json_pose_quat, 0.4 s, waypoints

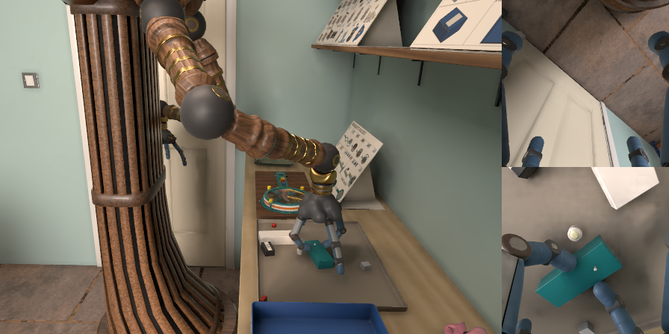R 538 -366 29, 0 0 -100, 95 31 0, 38, tips 0 -29 163, 136 0 166, 0 29 163, -136 0 165. L -117 518 1, 0 0 -100, 0 -100 0, 195, tips 0 110 179, 110 0 179, 0 -110 179, -110 0 179. Base. Camera 337 -1375 611, 0 95 -31, 100 1 2
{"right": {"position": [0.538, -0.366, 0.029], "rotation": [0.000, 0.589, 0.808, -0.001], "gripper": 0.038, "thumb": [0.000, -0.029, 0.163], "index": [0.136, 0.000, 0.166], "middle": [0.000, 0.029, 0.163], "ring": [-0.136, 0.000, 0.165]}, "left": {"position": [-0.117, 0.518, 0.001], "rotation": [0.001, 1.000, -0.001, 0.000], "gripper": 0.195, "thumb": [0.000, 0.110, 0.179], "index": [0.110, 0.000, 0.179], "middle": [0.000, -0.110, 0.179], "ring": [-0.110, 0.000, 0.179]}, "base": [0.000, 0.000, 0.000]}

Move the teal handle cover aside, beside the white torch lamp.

{"right": {"position": [0.538, -0.367, 0.029], "thumb": [0.000, -0.030, 0.163], "index": [0.137, 0.000, 0.166]}}
